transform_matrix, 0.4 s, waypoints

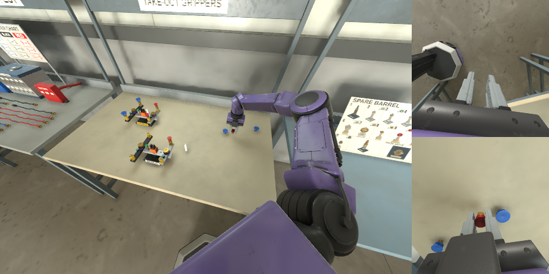R 548 -482 56, 0 0 -100, 70 71 0, 22. L 350 429 222, 0 0 -100, 96 27 0, 26. Base. Head -30 48. Camera 118 -40 668, 58 -33 -75, -50 -87 0
right matrix: -0.714 0.701 0.003 0.548 0.701 0.714 -0.004 -0.482 -0.005 -0.001 -1.000 0.056; gripper: 0.022
left matrix: -0.273 0.962 -0.002 0.350 0.962 0.273 0.004 0.429 0.005 -0.001 -1.000 0.222; gripper: 0.026
base: 0.000 0.000 0.000
head: -0.522 0.844

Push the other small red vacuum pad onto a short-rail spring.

right matrix: -0.714 0.700 -0.001 0.548 0.700 0.714 -0.002 -0.323 0.000 -0.002 -1.000 0.094; gripper: 0.000
left matrix: -0.273 0.962 -0.002 0.350 0.962 0.273 0.003 0.429 0.004 -0.001 -1.000 0.221
